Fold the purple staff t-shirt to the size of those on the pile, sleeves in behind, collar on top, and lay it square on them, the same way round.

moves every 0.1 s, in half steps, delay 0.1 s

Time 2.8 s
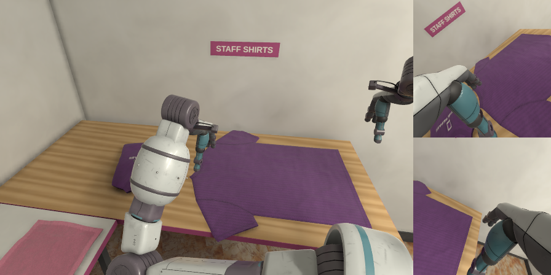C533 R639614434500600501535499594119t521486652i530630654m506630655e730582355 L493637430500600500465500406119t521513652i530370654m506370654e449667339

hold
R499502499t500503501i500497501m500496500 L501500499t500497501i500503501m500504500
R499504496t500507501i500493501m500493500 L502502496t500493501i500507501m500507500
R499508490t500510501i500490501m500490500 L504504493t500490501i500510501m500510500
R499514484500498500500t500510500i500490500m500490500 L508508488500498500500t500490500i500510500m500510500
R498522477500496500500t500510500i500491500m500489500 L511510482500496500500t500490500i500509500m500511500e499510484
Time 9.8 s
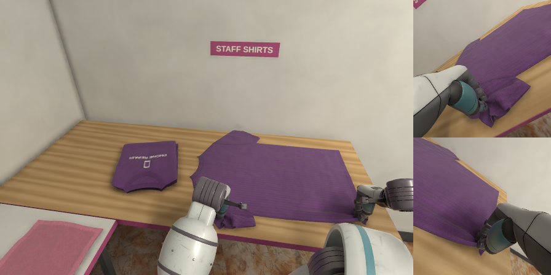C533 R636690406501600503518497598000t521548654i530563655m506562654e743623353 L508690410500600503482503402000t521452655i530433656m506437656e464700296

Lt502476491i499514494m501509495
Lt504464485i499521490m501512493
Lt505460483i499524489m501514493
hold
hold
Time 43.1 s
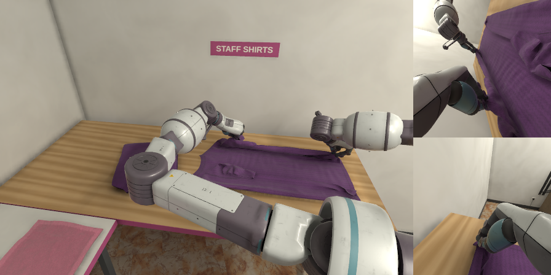C533 R647680490512587548598497481000t519552653i530561654m504563654e698611401 L528669510517573566402503521000t521448653i531433656m506445652e453624379

R495514472511502498500 L489528447510500496500m500500499
R495516474511502498500 L490532452510500499500t502484495i498517494
R495516474513500499500 L490530454510500499500
R497516476511500498500 L492530459510502499500t502485494m500501500
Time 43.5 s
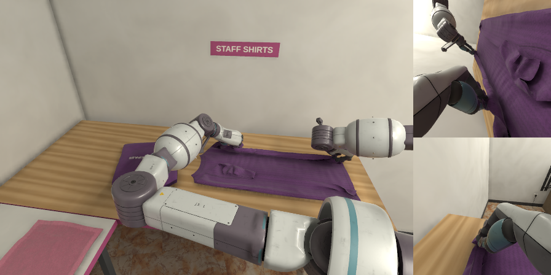C533 R646683484513582555598497480000t519552653i530561654m504563654e701612400 L526675500518568572402503521000t521447653i531431657m506444652e448631367

R497516479509500497500 L494530462509502497500
R496516484507500499500 L497528470506500497500
R499514487507500499500 L497524476506500497500
R499512490506500497500 L496520481
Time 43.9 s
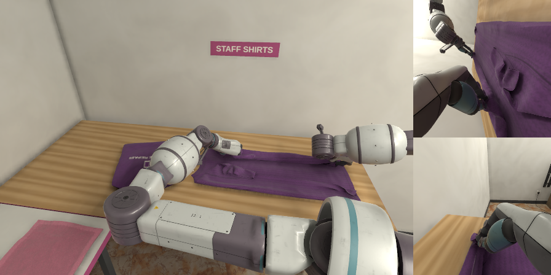C533 R645685481514578560598497480000t519552653i530561654m504564654e702614400 L525680493519563575402504522000t520447653i531431657m506444652e445635359

R500510492504500499500 L496516484503500500500
L499510490503500500500
R500504497 L499508496
hold
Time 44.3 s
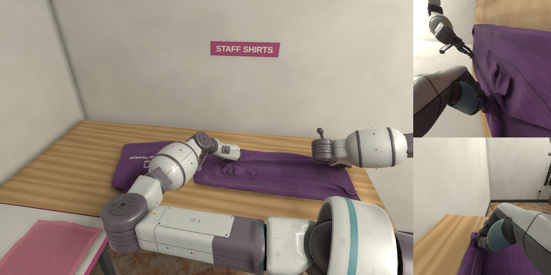C533 R645687480515577562598497480000t519552653i530561654m504564654e702615400 L525683491519562576402503522000t520447653i531431657m506444652e445637356

R500502500501500499500
hold
hold
hold
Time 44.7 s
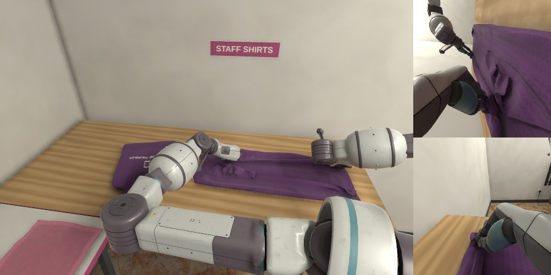C533 R645687480515577562598497480000t519552653i530561654m504564654e702615400 L525683491519562576402503522000t520447653i531431657m506444652e445637356

hold
L499500499
R500500497 L500500494
R500500494501500501500 L499500490503500500500
R499502490503500500500e500494500 L498500483e498502483
R498502489e493486501 L498502477503500500500
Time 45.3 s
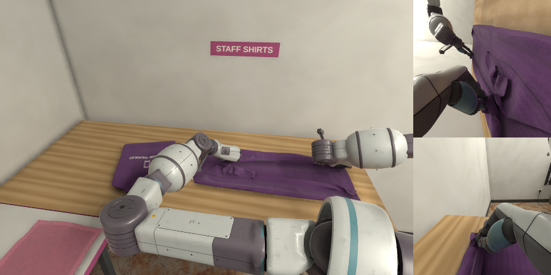C533 R645687479515576563598497480000t519552653i530561654m504564654e702614400 L524683489519561577402503522000t520447653i531431657m506444652e444637353

R496502487503500500500e490478501 L498502474503500500500
R499504487503500500500e490478501 L497504473504500499500
R499502490 L499500479
R499502493501500499500 L498500486
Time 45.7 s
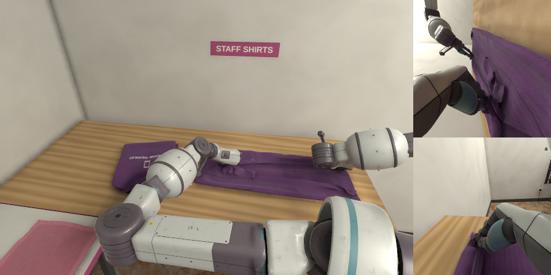C533 R644687476515575565598497480000t519552653i530561654m504564654e701610400 L524683484519559578402503522000t520447653i531431657m506444652e443640348

hold
hold
R500502500
hold
hold
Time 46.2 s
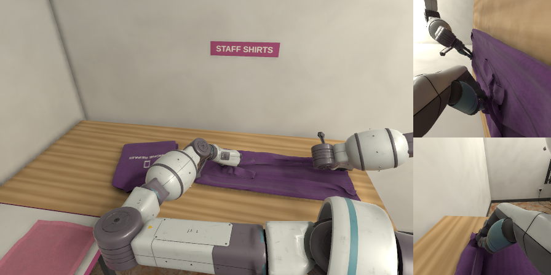C533 R644687476515574565598497480000t519552653i530561654m504564654e701610400 L524683484519559578402503522000t520447653i531431657m506444652e443640347

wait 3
R503500500t506528487i498482491m502492495 Lt502488496i498515495m500498501
R504500499t504509495i499499498m501505499 Lt501503499i499501498m500491501
R504500499t502483500i500522502m501518500 Lt501523501i499484500m498470503
R506500500t502477502i500527502m501523501 Lt501524501i499478499m499465503
R506498500t501470503i500520501m501518501 L499498499t500525500i500480499m500476501
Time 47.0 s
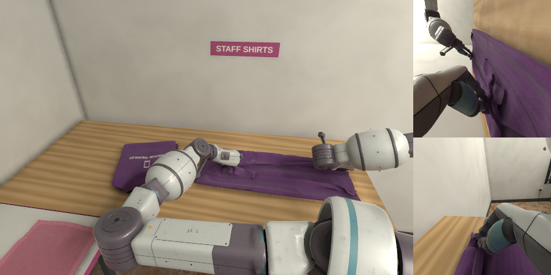C533 R645687476515574565598497480000t520551651i530566655m505571653e701610400 L524683484519559578402503522002t521453653i530428656m506433653e443640347

R504498499t500484501i499512499m500511501 Lt500513499i500488498m501488500
R504498499m500505500
R504498499t500499499 Lt500502500
R504498499 L500500500
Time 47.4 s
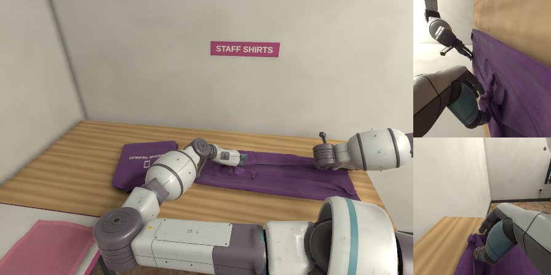C533 R646687476516574565598497480045t522525654i530590655m506590655e702610399 L524683483519559578402503522050t521477653i530407654m506407655e443640347

R504498499
R504498499 L500498500
R504498499
R504498499
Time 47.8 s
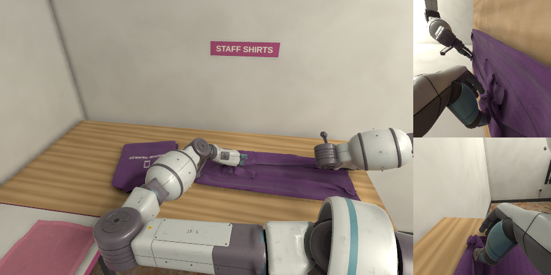C533 R647686475515574565598497480046t522525653i530591655m506591655e703609399 L524683484519559578402503522051t521478653i530406654m506407655e443640347

R504496499 L499498499
R504490496496496501500 L499490496496496501500
R502482493493492501500 L497480491493492501500
R500476492490490501500 L500476489490490501500
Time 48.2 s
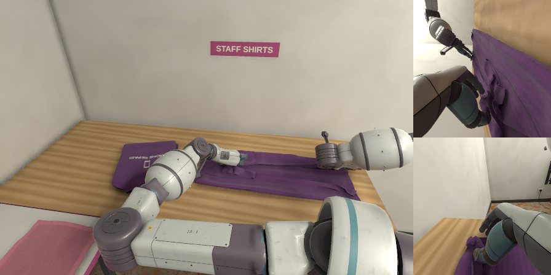C533 R648685475514575564598497482046t522525653i530591655m506591655e705608398 L523682483518560578402503520051t521478653i530406654m506407655e443639346

R499476490490490501500 L499476487487490501500
R497476491490490501500 L499476490487490501500
R497476491490490501500 L497476491487490501500e497484497
R493470496487486501500 L499472490486484499500e499484499
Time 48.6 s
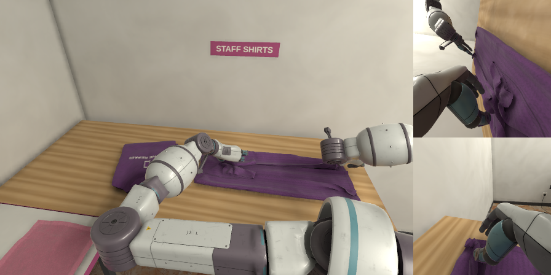C533 R647680473509580560599497489046t522525653i530591655m506591655e708603396 L523677480512567573401504513051t521477653i530406654m506407655e442637345

R489466500486480499500 L501464486483480499500e499486499
R484462504485478498500 L501460486482476498500e499488499
R483462502485476498500 L499462487482476498500e499484501
R481460504485476498500 L499462490482476498500
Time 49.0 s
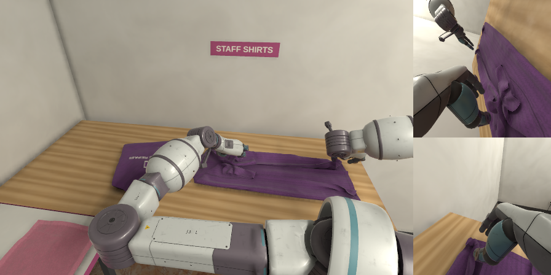C533 R645675472503585553600496501046t522525653i530591655m506591655e710598394 L522671478504574567400505500051t521477653i530406654m506406655e442635345

R484462504485476498500 L498462489482476498500
R484462504485476498500 L499460487482476498500
R483462505485476498500 L499460487480476499500
R483462505485478498500 L499460490480476499500
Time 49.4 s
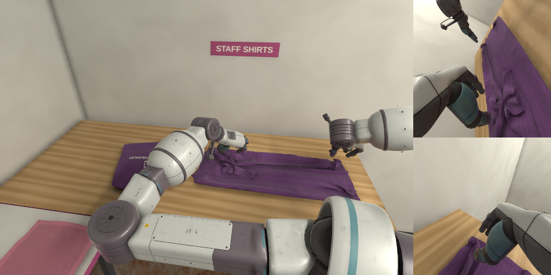C533 R641666472496591542598495520046t522525653i530591655m506591655e712591391 L521662474493583555402505480051t521477653i530406654m506406655e442632347

R484466504485478498500 L497464491483478499500
R489478502 L497478494489486500500
R494490500497494500500 L500492497
hold
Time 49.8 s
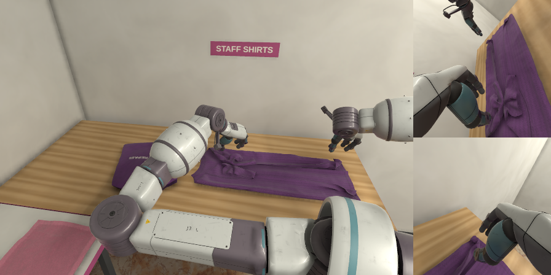C533 R638660473492594533595496532046t522525653i530591655m506591655e712588390 L521656472487588545405503468051t521477653i530406654m506406655e443631350

hold
hold
hold
R501500501500498500500t500504500i500495499m500496500
R501502501499494499500t500503500i500496499m500499500
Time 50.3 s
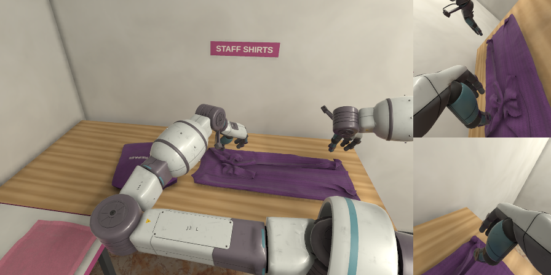C533 R638660473492594533594496533044t522526653i530589655m506590655e712588389 L521657472487588545405503468051t521477653i530406654m506406655e443631350

R504502502497488497500t501513498i500490498m500496499
R506502503497482497500t500501500i500499500m500498500
R508502506499476496500t500504500i500498500m500497500
R510504507497470494500t501512498i500493499m500494499
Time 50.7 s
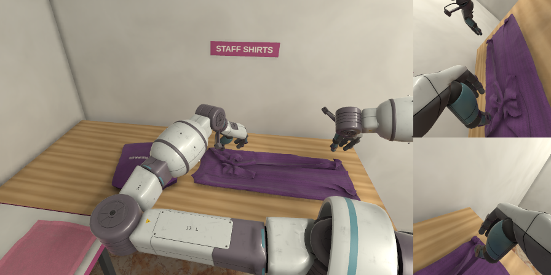C533 R639661473491595531590495544033t522532653i530584654m506587654e715588388 L521657472487588545405503468051t521477653i530406654m506406655e443631350

R508504506496466493500t499500500i500501500m500499500
R510502507496464493500t499494501i500504501m500501500
R510502507496464493500m500503501
R508504509496464493500e528492480
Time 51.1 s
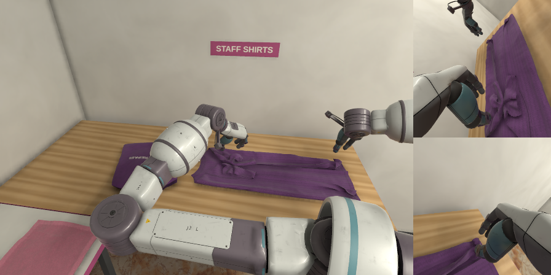C533 R640662475489596525576492565034t521531653i530585654m506586654e721588384 L521657472487588545405503468051t521477653i530406654m506406655e443631350

R510504507496462493500e529494478
R510504507496462493500
R510502507496464493500
R508504509496464493500
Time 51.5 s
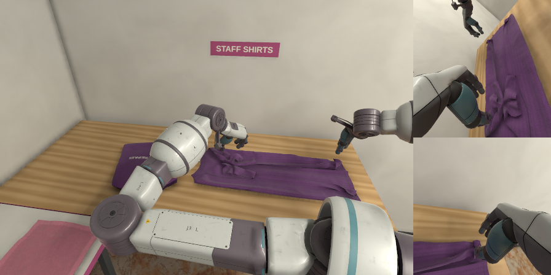C533 R642663476489597520558490581036t521530653i530586655m506586655e725587381 L521657472487588545405503468051t521477653i530406654m506406655e443632350

R508504509496462493500
R507504507496462493500
R510504507496464493500
R510504507497464494500
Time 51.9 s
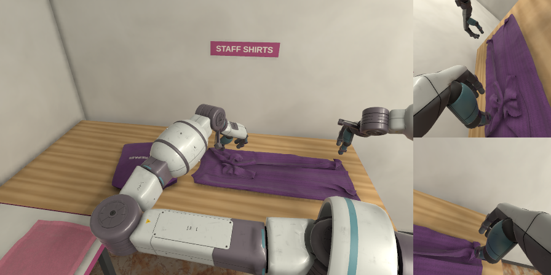C533 R644663477491599513531490594036t521530653i530586655m506586655e731588377 L521657472487588545405503468051t521477653i530406654m506406655e443631350

R508504509497464494500e519500485
R510504507496464493500e516502488
R507502507496464493500e515502489
R507504507496464493500
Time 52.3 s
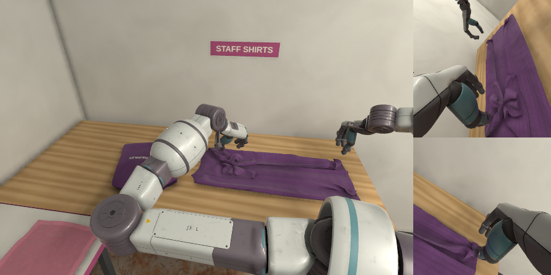C533 R646664479494599508506492600036t521530653i530586655m506586655e735589375 L521657472487588545405503468051t521477653i530406654m506406655e443631350

R507502507496464493500
R508506506495466494500
R505504506496472496500
R504504504497478497500
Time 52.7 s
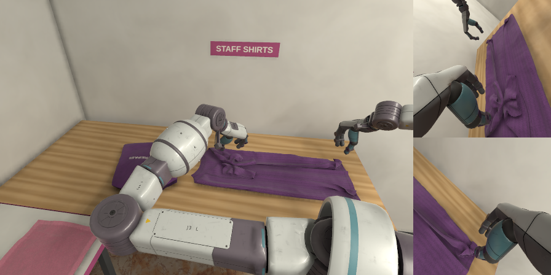C533 R647665480498600504482495598036t521530653i530586655m506586655e736591374 L521657472487588545405503468051t521477653i530406654m506406655e443631350

R503502503499486496500
R501500501499492499500
R500500500500496500500
hold
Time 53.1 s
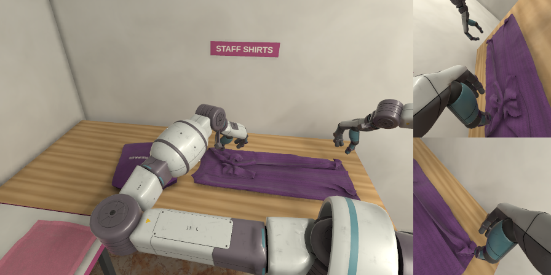C533 R648665480499600503475496597036t521530653i530586655m506586655e737592374 L521657472487588545405503468051t521477653i530406654m506406655e443631350

hold
hold
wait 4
L501502499
L501502499500500497500
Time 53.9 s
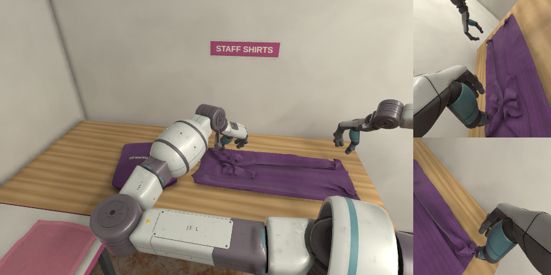C533 R648665480499600504475496597036t521530653i530586655m506586655e737592374 L521657472487588545405503468051t521477653i530406654m506406655e443631350

L504502499
L504502499
L504504499499500499500
L504504499497500497500e500510500
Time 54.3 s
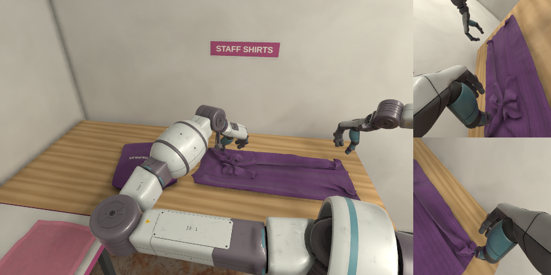C533 R648665480499600504475496597036t521530653i530586655m506586655e737592374 L522657472489589545405504468051t521477653i530406654m506406655e443631349

L504504499e503510506
L506502500499500499500e501512504
L507504499499500496500e501508501
L509504497e501510501
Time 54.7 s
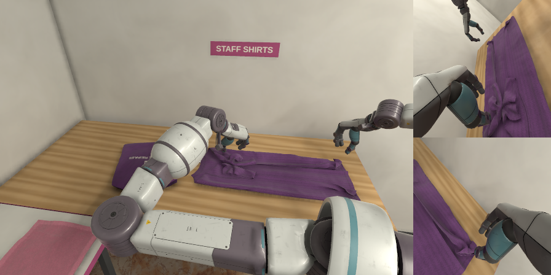C533 R648665480499600504475496597036t521530653i530586655m506586655e737592374 L523658472490589544406506468051t521477653i530406654m506406655e443634350

L509506497499500496500e501510501
L509508497497500497500e503512506
L509506497497500497500e503510506
L511506498499500496500e501510501
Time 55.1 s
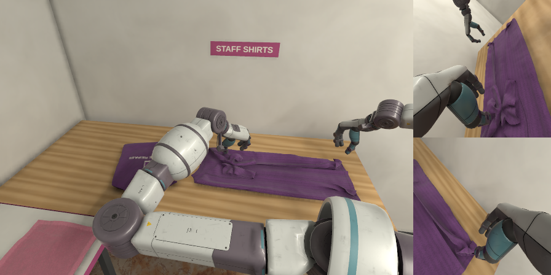C533 R648665480499600504475496597036t521530653i530586655m506586655e737592374 L525659471492590543406507468051t521477653i530406654m506406655e443636351

L513506496497500494500e501512501
L513506496497500494500e501512501
R500500500 L513508496496502496500e501512504
L514508498496502496500e501516504
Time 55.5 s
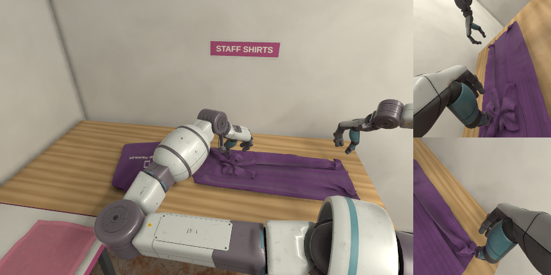C533 R648665480499600504475496597036t521530653i530586655m506586655e737592374 L527661470496591541406510468051t521477653i530406654m506406655e444638351

L517506498497502494500e503516506
L517506498497500494500e503514506
L519508496497500494500e503514506
L520506498497502494500e504512510
